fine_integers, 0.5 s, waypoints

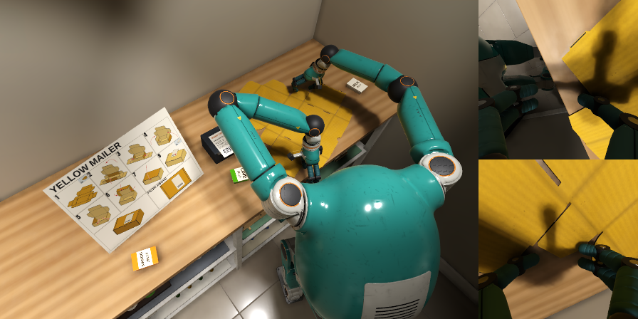R 713 -51 13, 23 21 -95, -6 98 21, 55, tips 0 -36 134, 12 36 137, -12 36 136. L 270 62 14, -23 -6 -97, 97 -1 -23, 56, tips 0 37 134, 12 -36 136, -12 -36 136. Base. Camera -214 411 976, 52 -9 -85, -17 -98 0
71313,-5080,1285,-441,28856,3099,5481,0,-3560,13382,1152,3640,13657,-1151,3622,13647,27021,6238,1363,-21200,-21206,3101,5593,0,3660,13431,1152,-3643,13607,-1152,-3643,13606,0,0,0

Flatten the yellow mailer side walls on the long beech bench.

69755,-6914,944,-433,28888,3249,5920,0,-3926,13689,1151,3673,13662,-1152,3661,13619,28387,7889,1196,-21152,-21138,3202,5876,0,4004,13719,1152,-3634,13616,-1151,-3634,13616,1,-8,1
